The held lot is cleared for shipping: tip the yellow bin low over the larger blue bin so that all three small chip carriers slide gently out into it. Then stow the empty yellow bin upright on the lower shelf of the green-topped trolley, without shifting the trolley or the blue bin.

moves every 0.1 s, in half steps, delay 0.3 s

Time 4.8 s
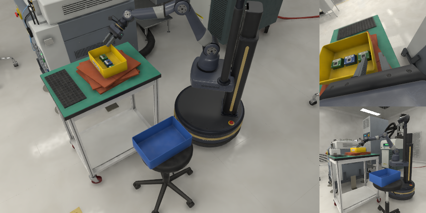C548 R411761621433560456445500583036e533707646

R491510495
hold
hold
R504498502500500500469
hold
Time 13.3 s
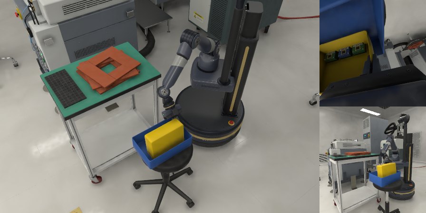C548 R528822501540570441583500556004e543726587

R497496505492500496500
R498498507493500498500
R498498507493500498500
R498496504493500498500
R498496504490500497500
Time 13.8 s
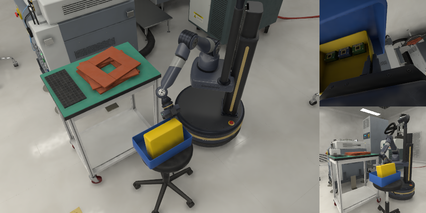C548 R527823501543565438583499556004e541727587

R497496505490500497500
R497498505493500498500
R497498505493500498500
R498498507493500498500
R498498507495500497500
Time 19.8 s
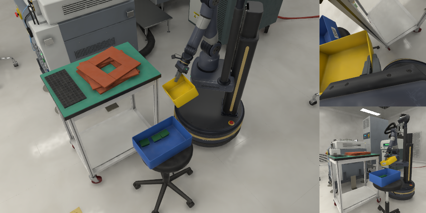C548 R524819603457582462465523591004e572690637

R445532595506494513500
R442536595504496515500
R443538589504496515500
R443542589503496513500
R444546583502498512500
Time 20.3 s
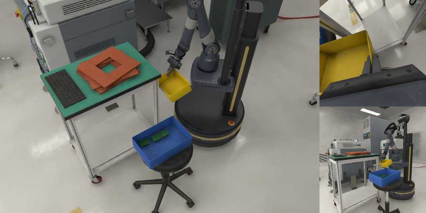C548 R510827627450578463454512588004e549697648

R444548578500498513500
R442554572500496513500
R439558564502494512500
R432562544502496512500
R426564523499498511500
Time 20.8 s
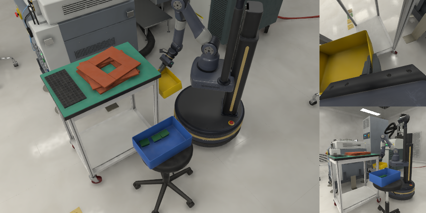C548 R495840648442572462449504586004e530714670

R422562496497498510500
R420560474499498508500
R424556459498500507500
R429550452497500505500
R436546452497498505500
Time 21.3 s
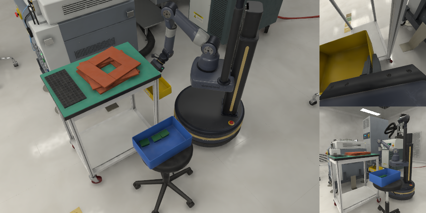C548 R474858652436566460446498584004e514734674

R448536457498500504500
R462524469
R474516477498500501500
R488506489
hold
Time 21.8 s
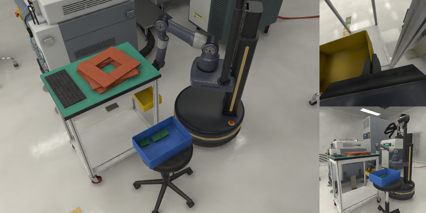C548 R459870641434563460446497584004e504748663

hold
R502498499
R502504499e500506500
R503514500e501516502
R501526502e501528502
R501536502e501538502
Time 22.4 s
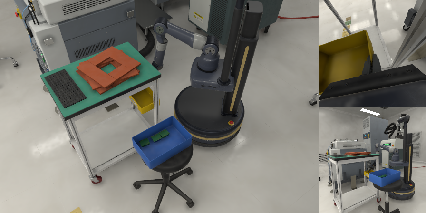C548 R457871639433563460446496584004e503750661

R500544500e498546501
R502552499e496552501
R502546499e498548501
R503542500497500500500e500544503
R501536502e501538502
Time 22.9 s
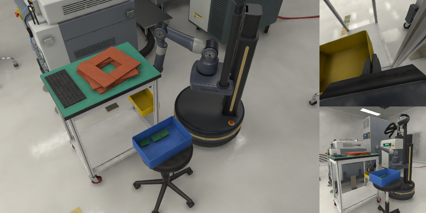C548 R457883639433563460446496584004e503761662

R501538502e500540500
R502538499e500540500
R502538499e500538500
R500538500e500538500
R501536502e501536502
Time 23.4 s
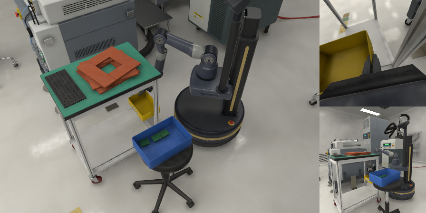C548 R457894639433563459446497584004e503773662

R503536500e500538500
R502534499e500536500
R500536500e500536500
R501534502e501536502
R501536502e500538500
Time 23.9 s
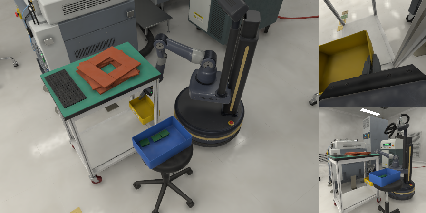C548 R457905639433563459446497584004e503784662

R502536499e500538500
R502530499e502532499
R500518500e504520499
R501506502
hold
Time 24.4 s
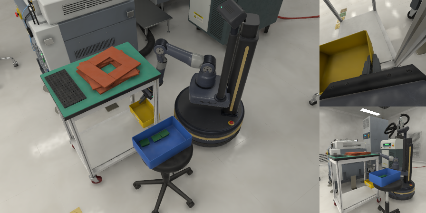C548 R457915639433563459446497584004e503794662

hold
hold
hold
R488504489
R474512477
R462518469497500502500
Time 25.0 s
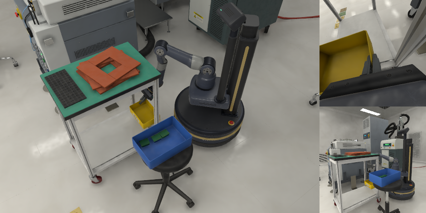C548 R457916640433563459446497584004e503795662

R454524465
R451526465496498501500
R453526466496498501500
R457526468496500501500
R461526470494500502500
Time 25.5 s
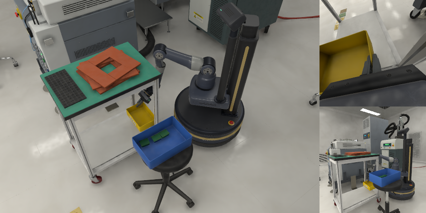C548 R448921633433561459446497584004e500802655

R465528472
R470530478496500501500
R475530482
R479532486497500500500
R485528491
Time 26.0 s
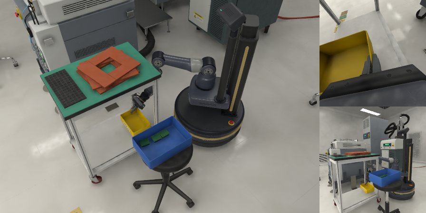C548 R436929625432559456445499584004e497813649

R491524495497500500500
R493520495
R496514495
R498506497
hold
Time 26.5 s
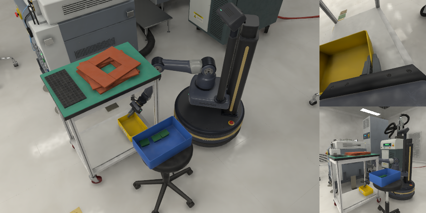C548 R432938622432559455445500584004e497823647

hold
hold
R502502499500500503527
hold
hold
hold
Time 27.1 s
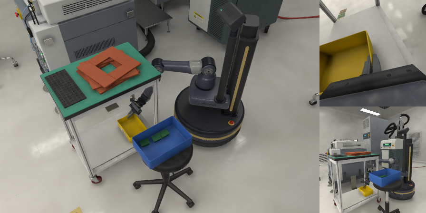C548 R431939621433559456445501584004e497823646

hold
hold
R504490505500500500506
R511476507
R518462513498500501520
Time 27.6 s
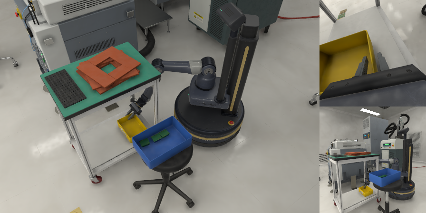C548 R431939621432559456445500584031e497824646

R528456519
R538454526498500504521
R545456531497500505500
R551460536495500507520
R556466538493500508500
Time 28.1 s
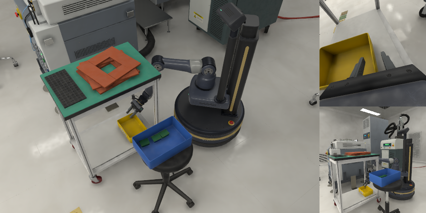C548 R436931624432558455445500584056e497814650

R557472539493500511520
R549480533495500509500
R541484526495500507521
R529488518497498505500
R517494512498498504500
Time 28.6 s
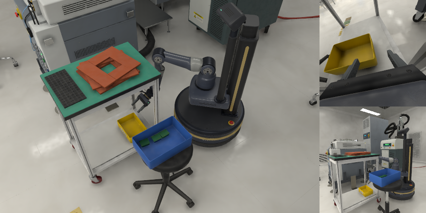C548 R450922634428551453446500584094e500808661

R507498505498500501500
R501498502
hold
hold
hold
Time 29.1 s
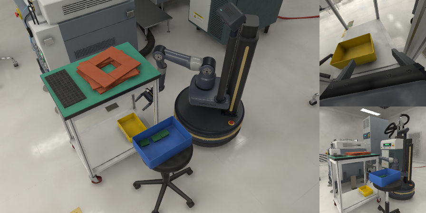C548 R456920637426547452445501584110e500808665

hold
hold
hold
hold
hold
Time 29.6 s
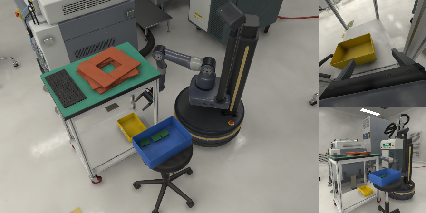C548 R456920637426547452445501584110e500808665

hold
hold
hold
hold
hold
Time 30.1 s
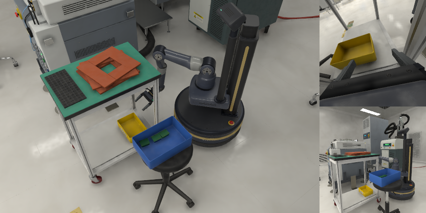C548 R456920637426547452445501584110e500808665

done
